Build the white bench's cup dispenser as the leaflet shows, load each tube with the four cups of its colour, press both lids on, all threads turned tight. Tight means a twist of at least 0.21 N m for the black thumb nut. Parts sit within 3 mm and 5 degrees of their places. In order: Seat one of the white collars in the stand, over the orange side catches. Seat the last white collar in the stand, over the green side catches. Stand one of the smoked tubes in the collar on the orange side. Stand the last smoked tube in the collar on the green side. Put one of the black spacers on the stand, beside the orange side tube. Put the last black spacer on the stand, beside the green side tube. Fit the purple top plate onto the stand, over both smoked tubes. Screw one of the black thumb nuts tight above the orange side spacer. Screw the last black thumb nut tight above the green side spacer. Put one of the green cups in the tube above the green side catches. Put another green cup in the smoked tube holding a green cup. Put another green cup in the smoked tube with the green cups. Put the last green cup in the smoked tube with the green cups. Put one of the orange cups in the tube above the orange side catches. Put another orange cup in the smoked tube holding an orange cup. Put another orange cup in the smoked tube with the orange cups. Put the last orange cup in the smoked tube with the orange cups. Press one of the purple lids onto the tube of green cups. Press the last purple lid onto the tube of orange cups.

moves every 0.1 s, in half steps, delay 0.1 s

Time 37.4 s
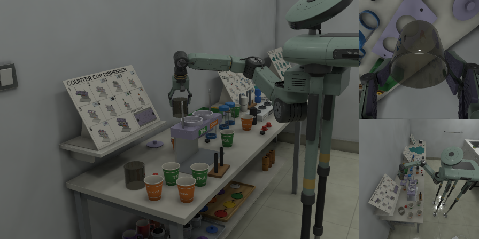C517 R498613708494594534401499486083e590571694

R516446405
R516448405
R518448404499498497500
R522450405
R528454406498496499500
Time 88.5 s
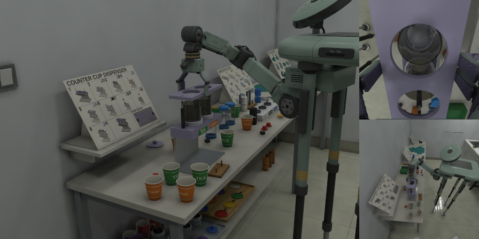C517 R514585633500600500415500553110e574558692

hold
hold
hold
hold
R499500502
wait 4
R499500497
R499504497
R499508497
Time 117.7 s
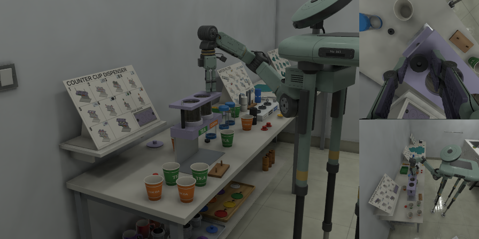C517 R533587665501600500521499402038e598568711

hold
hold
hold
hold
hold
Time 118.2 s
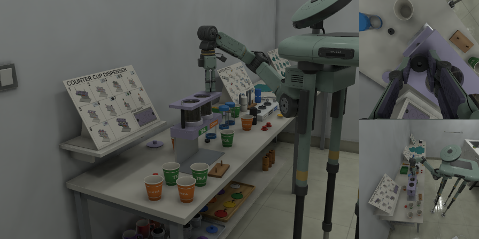C517 R533587665501600500521499402027e598568711

R500500500500544500500e519474495
R501500498500588500500
R501500498500606500500
R501500498500604500500
R501500498500606500500e528462484
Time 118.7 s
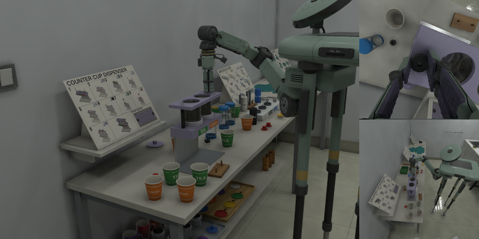C517 R533587665501600499472499404027e603561709

R499500497500606500500e515478489
R499500497500606500500e506492496
R499500497500606500500e501496498
R497500497500606500500e503496499
R497500497500606500500e501496498
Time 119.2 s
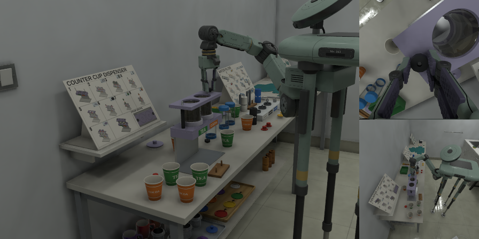C517 R533587666500600499408500460027e608556707

R497500497500608500500e496502500
R496500498500608500500e495506502
R494500498500606500500e496502500
R494500498500606500500e498500499
R494500498499608502500e495504502
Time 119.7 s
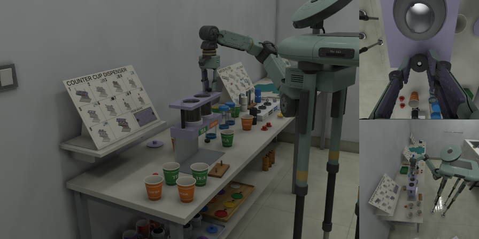C517 R534587665499600500420500560027e608556707

R494500500499606502500e495506502
R494500500499606502500e497502501
R494500500499608502500e500498500
R495502502499606502500e501496498
R495502502499608502500e501496498
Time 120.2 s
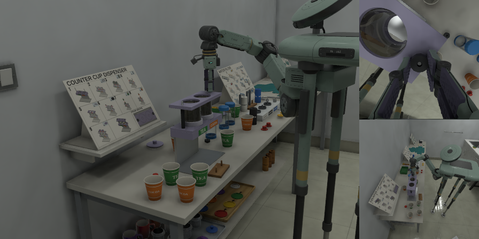C517 R534587665500600500505500600027e608555707

R495502502502606501500e498500499
R495502502502608501500e496504500
R497502503501608503500e495506502
R497502503502608501500e497502501
R497502503500606500500e498500499
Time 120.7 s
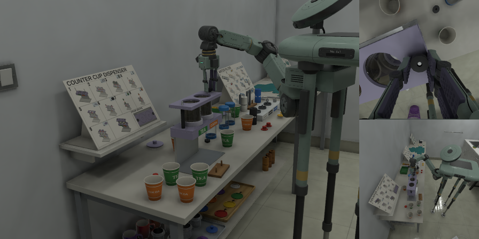C517 R533587665500600501586500551027e607555707

R498502504502606501500e501498498
R498502504502606501500e507488494
R498502504500600500512
R499502502500564500500
R499500502502524501500
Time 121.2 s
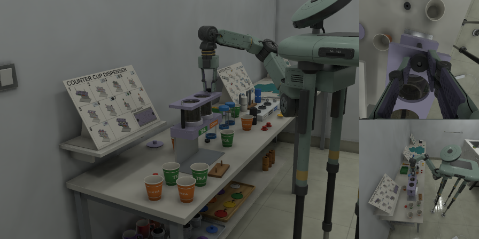C517 R533587665501600500595500468027e609552705

R500498500
R500498500500492500500
R500500500500454500500e482528517
R500500500500414500500
R500502500500392500500
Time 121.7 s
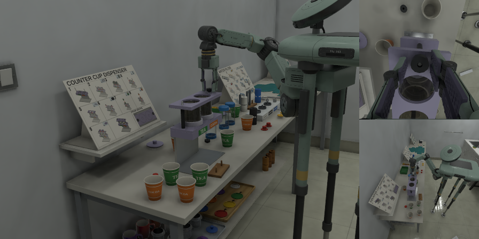C517 R533587665500600501592500461039e609552706

R500500500500392500500e463556521
R500500500500392500500e472540515
R500502500500392500500e487518505
R500500500502390501500e497504501
R500500500502390501500e498502499
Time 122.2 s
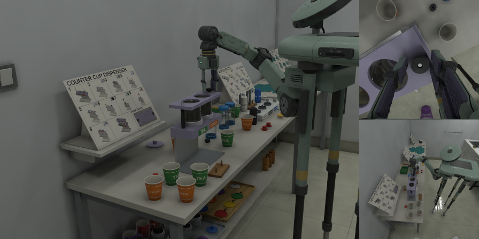C517 R533587665500600500583500556039e602564710

R500500500500392500500e498500499
R500500500500390500500e500500500
R500500500500390500500e504496500
R500500500500390500500e505494498
R500500500500390500500e497504501
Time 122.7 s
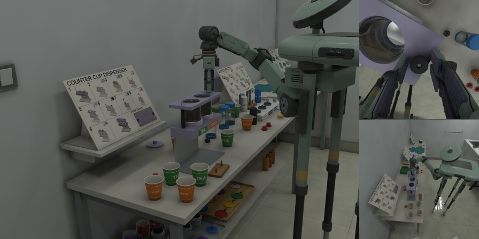C517 R533587665499600500497500600039e602564711

R500500500500390500500e497506503
R500500500500388500500e500500500
R500500500500390500500e500500500
R500500500500390500500e500500500
R500500500500392500500e503494499
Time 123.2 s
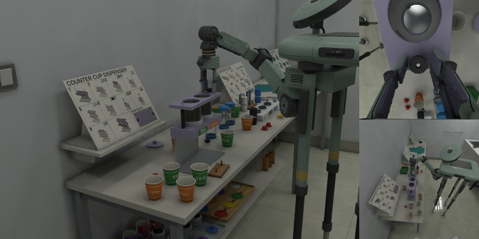C517 R533587665499600499414500551039e602564711

R500500500500390500500e496502500
R500500500500390500500e494504500
R500502500500388500500e498500499
R500500500500388500500e503494497
R500500500500390500500e501496498
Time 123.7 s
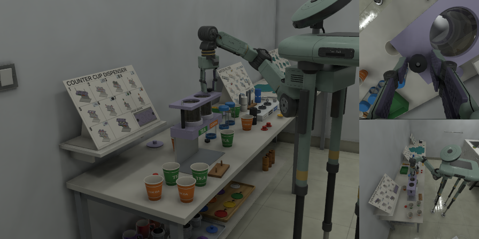C517 R533587665500600499406500465039e601564711

R500500500500392500500e498500499
R500500500500392500500e496502500
R500500500500390500500e490510502
R500500500500392500500e481524505
R500500500500398500500e483522504
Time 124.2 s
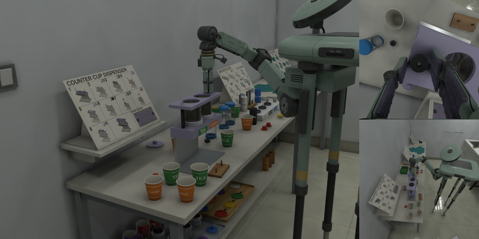C517 R533587665501600499480500402039e600565711

R500500500500436500500
R500500500500474500500
R500500500
R500500500500500500471
hold
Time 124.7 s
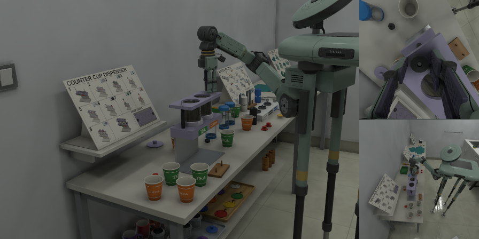C517 R533587665501600500538499407039e598568711

hold
hold
hold
hold
hold
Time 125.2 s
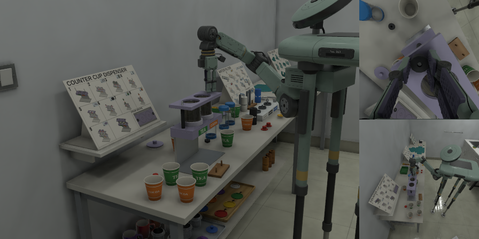C517 R533587665501600500538499407027e598568711

hold
R500500500500544500500e519474495
R500500500500588500500
R500500500502608501500
R501500498500608500500e541446480
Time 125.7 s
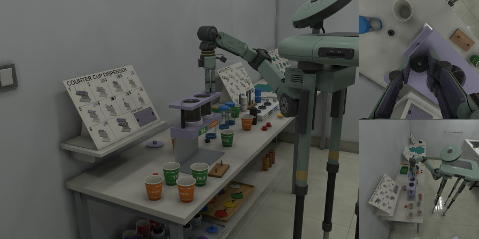C517 R533587665501600500508499400027e601563710

R501500498500610500500e530460484
R499500497500612500500e515480491
R499500497500610500500e505494498
R499500497500610500500e499502502
R499500497500610500500e497504503
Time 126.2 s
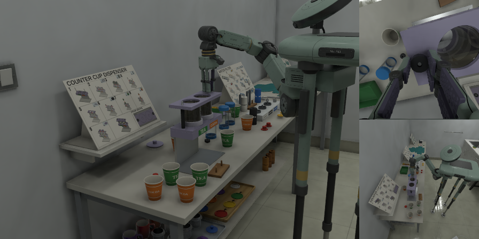C517 R533587666500600499420500439027e608555707

R497500497500610500500e498500499
R496500498500612500500e499498497
R496500498500610500500e496502500
R496500498500610500500e495504502
R494500498500612500500e498500499
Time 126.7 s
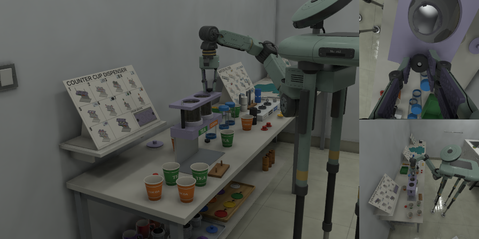C517 R533587665500600499403500525027e608556708

R494500498500610500500e499498497
R494500500500610500500e496504500
R496500500499608502500e495506502
R496500500499610502500e499502502
R496500500499610502500e500498500
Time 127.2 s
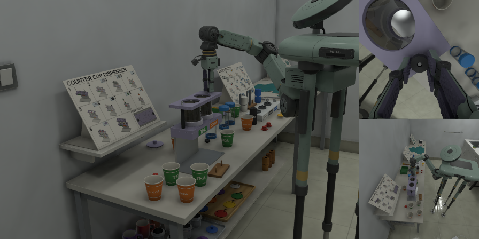C517 R534587665500600500478500598027e608556707

R495500502501608503500e497502501
R495500502501612503500e495504502
R495500502502610501500e498500499
R497500503502610501500e499498497
R497500503502610501500e497504501
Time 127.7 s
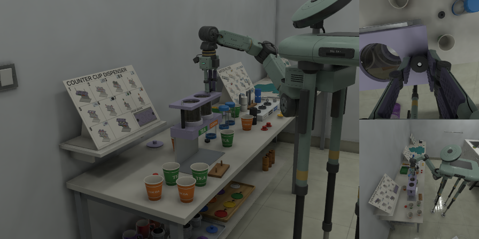C517 R533587665500600501571500571027e607555707

R497500503502610501500e501494498
R498500504502608501500e504490495
R499500502502610501500e501498498
R499500502500602500512e505490493
R499500502500568500500
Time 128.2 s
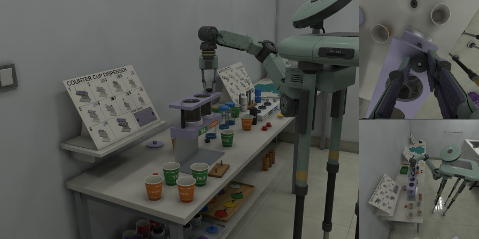C517 R533587665500600501598500479027e608555707

hold
hold
R500502500500492500500
R500500500500454500500
R500500500500414500500e469546522
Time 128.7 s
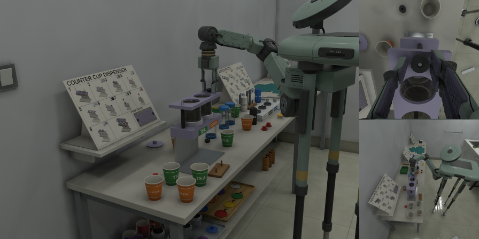C517 R533588665501600500588500453039e609553706

R500500500500394500500
R500502500502392501500
R500500500502390501500e479528509
R500500500500390500500e492510503
R500500500500388500500e497502501
